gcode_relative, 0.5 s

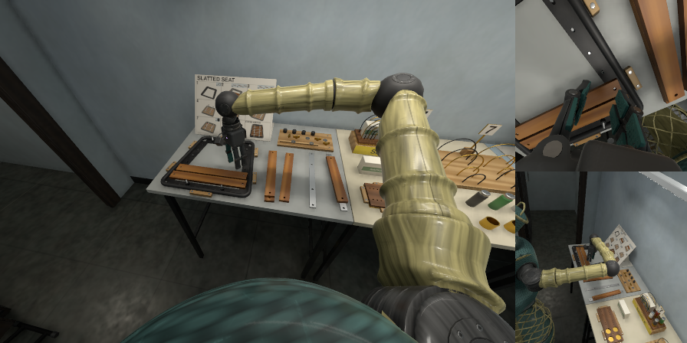R 706 -125 78, -10 -3 -100, -95 -31 10, 46. Base. Head -18 45. Camera 128 -25 593, 67 -22 -71, -31 -95 0

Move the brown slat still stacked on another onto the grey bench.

G91 G1 X-37.6 Y-104.0 Z-8.2 A1.8 B-5.2 C42.7 S46.5
